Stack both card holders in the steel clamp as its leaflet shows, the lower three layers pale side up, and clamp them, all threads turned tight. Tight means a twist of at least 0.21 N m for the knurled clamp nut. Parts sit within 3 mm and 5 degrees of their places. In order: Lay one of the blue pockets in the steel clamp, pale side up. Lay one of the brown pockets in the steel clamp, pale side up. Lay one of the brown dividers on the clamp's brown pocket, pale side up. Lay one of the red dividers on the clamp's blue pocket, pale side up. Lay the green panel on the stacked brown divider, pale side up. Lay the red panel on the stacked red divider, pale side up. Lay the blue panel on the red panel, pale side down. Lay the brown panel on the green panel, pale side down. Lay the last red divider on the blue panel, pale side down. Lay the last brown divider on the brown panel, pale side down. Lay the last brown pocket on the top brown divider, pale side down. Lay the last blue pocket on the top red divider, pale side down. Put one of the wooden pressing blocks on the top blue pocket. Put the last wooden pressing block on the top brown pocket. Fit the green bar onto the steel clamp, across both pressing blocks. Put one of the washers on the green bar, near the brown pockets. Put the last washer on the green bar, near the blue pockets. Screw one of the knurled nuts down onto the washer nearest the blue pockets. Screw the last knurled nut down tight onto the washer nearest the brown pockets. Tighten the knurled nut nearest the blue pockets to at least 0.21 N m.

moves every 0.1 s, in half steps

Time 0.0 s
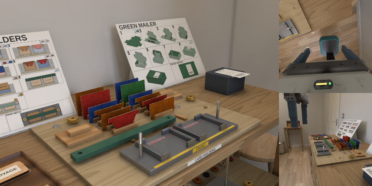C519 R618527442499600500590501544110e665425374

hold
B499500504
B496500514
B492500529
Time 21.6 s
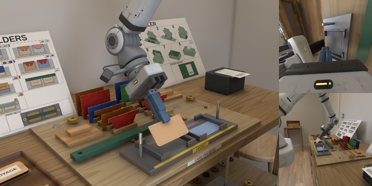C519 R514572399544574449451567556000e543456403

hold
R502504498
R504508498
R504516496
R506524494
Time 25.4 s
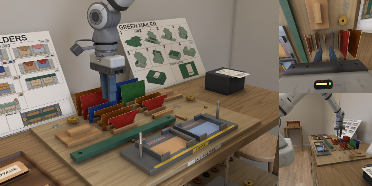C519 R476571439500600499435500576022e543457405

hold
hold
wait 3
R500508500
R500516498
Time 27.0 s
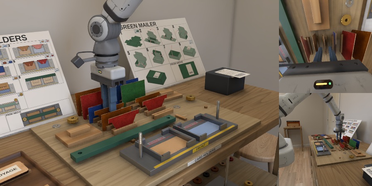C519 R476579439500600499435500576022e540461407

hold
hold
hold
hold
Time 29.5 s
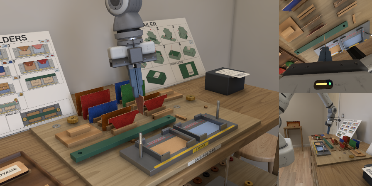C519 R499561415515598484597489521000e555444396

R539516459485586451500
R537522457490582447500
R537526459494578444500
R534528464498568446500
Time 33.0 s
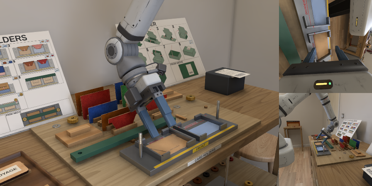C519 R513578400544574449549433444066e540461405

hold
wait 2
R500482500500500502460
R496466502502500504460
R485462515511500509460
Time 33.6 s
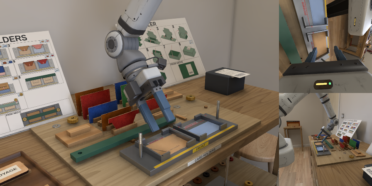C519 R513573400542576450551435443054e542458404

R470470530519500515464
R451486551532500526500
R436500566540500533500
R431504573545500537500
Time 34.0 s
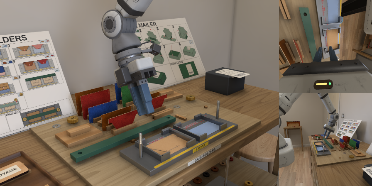C519 R501571412524593471561462430022e547452401

R429504573545500539500
R438502562539500535500
R449502550532500528500
R466502532521500519500
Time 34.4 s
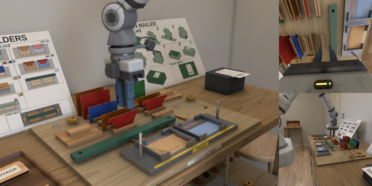C519 R489571424502600497565496425022e550449399

R483500517511500509500
hold
hold
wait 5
R500508500
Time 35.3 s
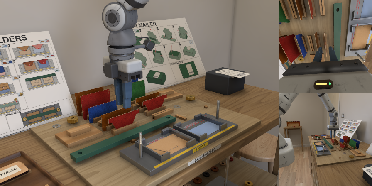C519 R488571426499600500565500424022e550449398

R500516500
R500528500
R502534498
R502526498
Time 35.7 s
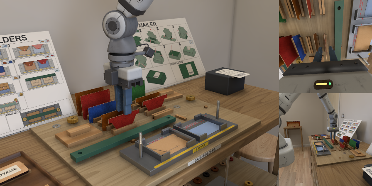C519 R488577426499600499565500424022e547451400

R500514500
R500506500
hold
hold
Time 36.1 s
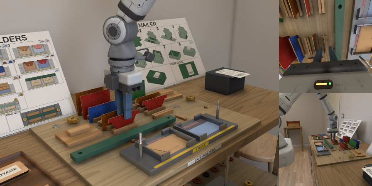C519 R488579426499600499565500424022e546452400

R500498500502500500478
hold
R500500500500500500500
hold
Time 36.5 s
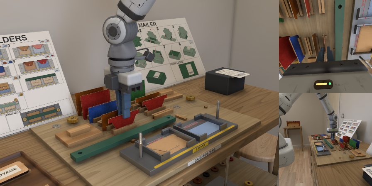C519 R488579426500600500565500424005e546452400

hold
hold
hold
hold
R500486500
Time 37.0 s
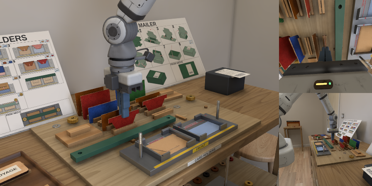C519 R488579426500600500565500424000e546452400

R500472500
R502448500
R504432500500496500500
R508438499500484500500
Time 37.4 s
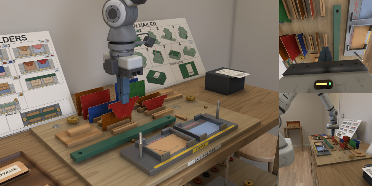C519 R488567426499600500567501426000e551447398

R518458499500468500500
R528480500500446498500
R538492499500426498500
R544500499500416500500
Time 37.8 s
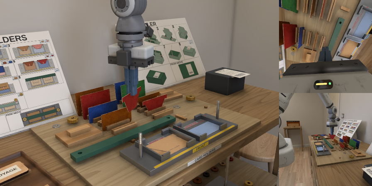C519 R495563426500600500593500463000e557443396

R546500501500412500500
R546500501500410498500
R546500501500410498500
R544500499498410498500
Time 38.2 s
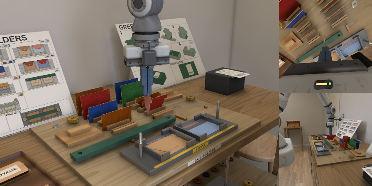C519 R505563426500600500596500529000e563439395

R546498499496410498500
R548498499490410495500
R550500497481410489500
R550500495471410488500
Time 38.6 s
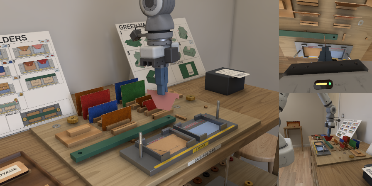C519 R515563425507599491557503582000e567437397

R552500492461410487500
R554500492453412489500
R552502492449414493500
R552512492446418500500
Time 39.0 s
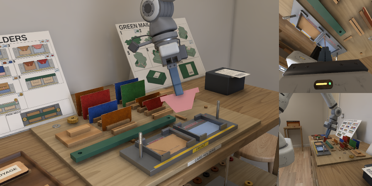C519 R527564424526591468497533594000e564441404

R550520493442422504500
R546526495444432506500
R538530495452444507500
R528526496464462508500
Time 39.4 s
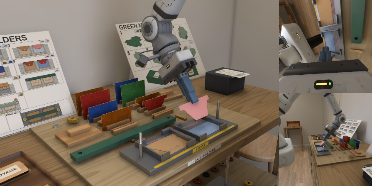C519 R536570423541577452456563564000e557450414

R516520497478478505500
R508512497490490503500
R502506500
hold
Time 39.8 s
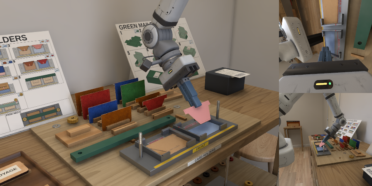C519 R537572422543574449451567556000e555454417

hold
R500500500
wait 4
R502504498
R502508498
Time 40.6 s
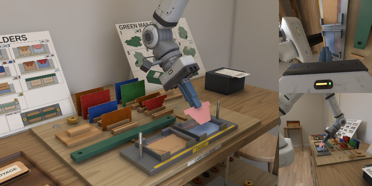C519 R537573422543575449451567556000e555454417

R502516496
R504522496
R504522496
R504518498
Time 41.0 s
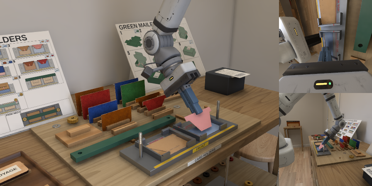C519 R538577421543574449451567556000e553456418

R502512498
hold
R500502500
R500500500500500500540
R500500500500500500540
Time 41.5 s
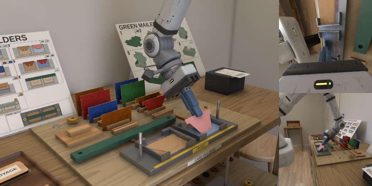C519 R538578421543574449451567556000e553457419

R500500500500500500540
R500500500500500500540
R500500500500500500540
R500500500500500500539
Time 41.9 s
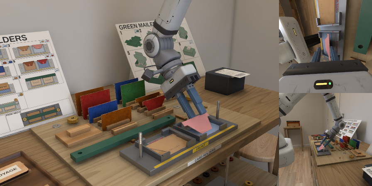C519 R538578421543574449451567556035e553457419

hold
hold
hold
hold
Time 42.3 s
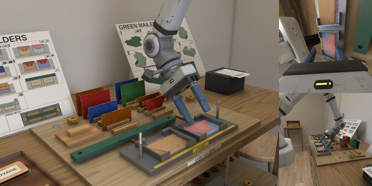C519 R538578421543574449451567556065e552457419

hold
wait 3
R502496500500500500460
R500484500500500502460
R496468504502500502460
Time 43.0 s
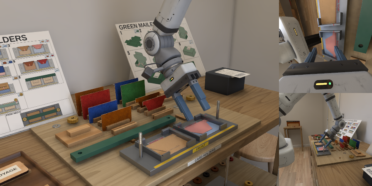C519 R538576422543575449451566556056e553456418

R485446519508500505462
R469432540515500513500
R446448568523500520500
R430476589532500526500
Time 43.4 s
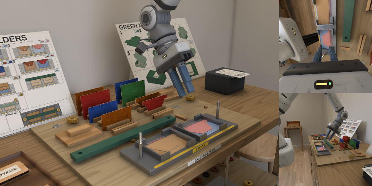C519 R529565433533586460444552565022e559449414

R419498600536500530500
R417504604538500533500
R417504604538500533500
R417502604536500530500
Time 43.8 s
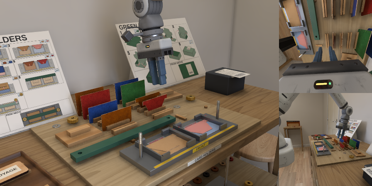C519 R511565455511598486436518574022e560449415

R419502602530500524500
R422502598521500519500
R435504583513500511500
R450504562506500506500
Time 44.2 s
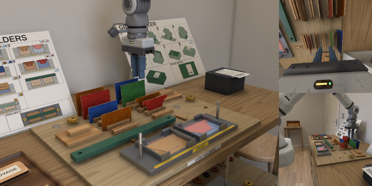C519 R496565474500600499435501576022e555456420

R469502538
R485500519
R494500506
hold
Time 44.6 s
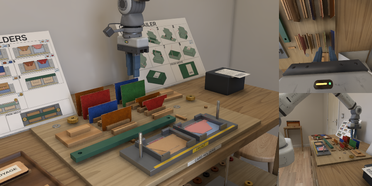C519 R493565478500600500435500576022e553460423

hold
hold
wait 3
R502506498
R502516498
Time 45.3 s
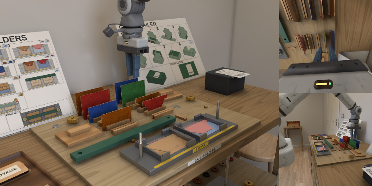C519 R493565478499600500435500576022e553460423

R502528496
R502532496
R502524496
R502514498
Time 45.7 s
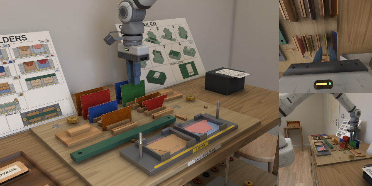C519 R493571477500600500435500576022e551462424

hold
R500502500
R500500500500500500478
hold
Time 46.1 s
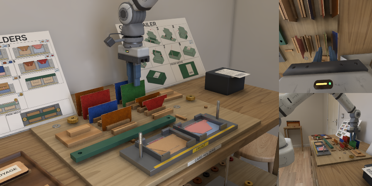C519 R493572477500600500435500576020e551463425

hold
hold
hold
hold
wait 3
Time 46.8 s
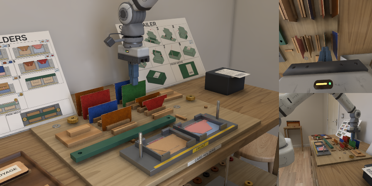C519 R493572477500600500435500576000e551463425

R500490500
R500474500
R502444498
R502420496500504500500
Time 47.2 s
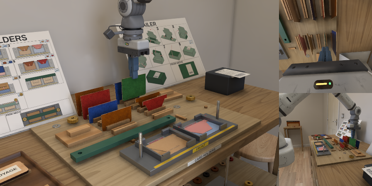C519 R493564477499600500435500576000e553460423

R503414488500516500500
R504426476500532500500
R509452457500554500500
R514476441500572500500
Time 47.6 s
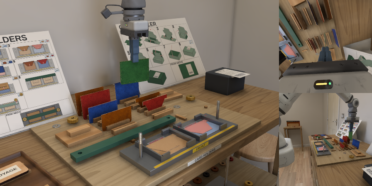C519 R495551470499600500461500592000e558451416

R513492433500584500500
R513498429500588500500
R515500429500590500500
R515498431500590500500
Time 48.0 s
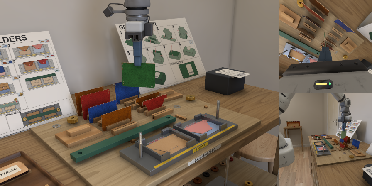C519 R498550454499600501526500597000e562444407

R515498431498590498500
R515500429498590496500
R517500427493590490500
R519500427487590483500
